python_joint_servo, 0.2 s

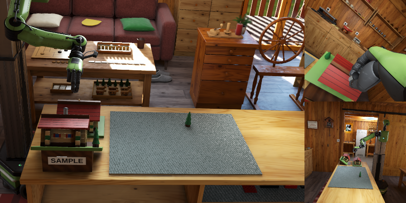R joints -14 60 98 -94 100, 335 -629 252, -6 -39 -92, -1 -92 39, 10, tips 14 33 124, 23 58 125, 7 59 126, -10 43 55. Torso joints 884. Base. Camera 517 -2118 1036, 9 87 -49, 99 -6 8
arm.servo_j([-0.241, 1.047, 1.703, -1.642, 1.751])
arm.gripper.move(0.010)
arm.move_thumb(0.014, 0.033, 0.124)
arm.move_index(0.023, 0.058, 0.125)
arm.move_middle(0.007, 0.059, 0.126)
arm.move_ring(-0.010, 0.043, 0.055)
torso.move(0.884)
base.move(0.000, 0.000, 0.000)

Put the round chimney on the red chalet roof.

arm.servo_j([-0.238, 1.045, 1.701, -1.641, 1.747])
arm.gripper.move(0.000)
arm.move_thumb(0.015, 0.045, 0.121)
arm.move_index(0.022, 0.052, 0.124)
arm.move_middle(0.006, 0.053, 0.123)
arm.move_ring(-0.011, 0.043, 0.056)
base.move(-0.032, 0.000, -0.001)
